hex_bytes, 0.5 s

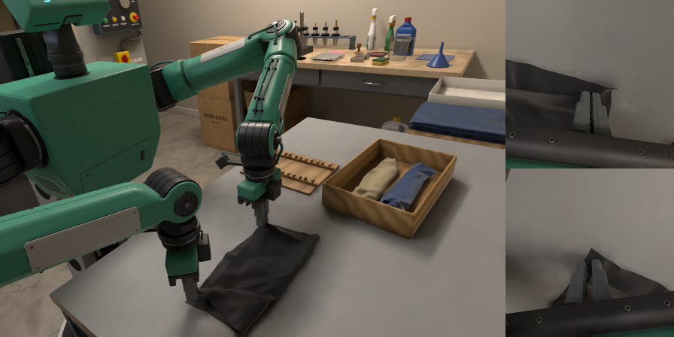R -143 478 424, -1 100 -1, -16 1 99, 8. L -7 478 622, 0 100 0, 57 0 82, 2. Base. Camera 514, -3 48 88, 100 6 0

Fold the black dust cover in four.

81082881A800800800F4081C80C827800800800FE0800800800
